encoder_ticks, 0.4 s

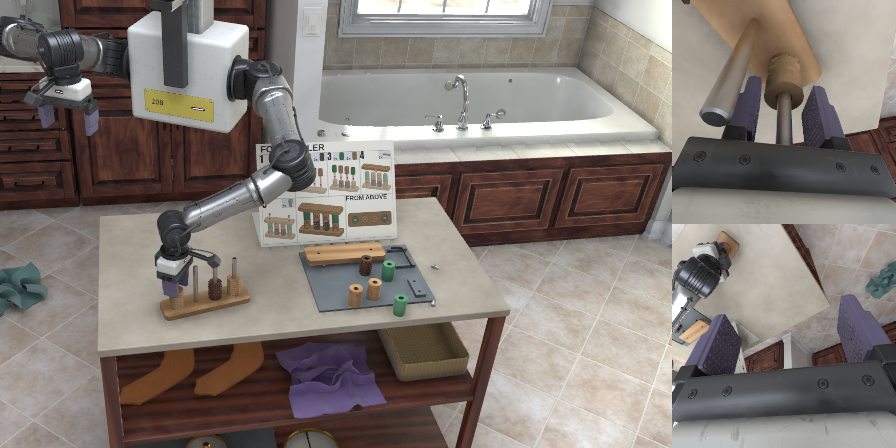R joints 115 12 -92 64 111 -103 53, 590 -49 510, 0 0 -100, 0 -100 0, 94. L joints 81 32 -107 88 83 -68 -36, 549 170 80, 0 0 -100, 100 -8 0, 41. Torso joints 383. Base. Camera 1970 786 1281, -83 -13 -54, -21 97 9
3355,2187,999,2771,3307,872,2655,94,2970,2416,826,3051,2990,1276,1636,41,383,0,0,2048

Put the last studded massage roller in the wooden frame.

3355,2187,999,2771,3307,872,2655,94,3018,2441,853,3100,3020,1222,1643,41,383,0,0,2048
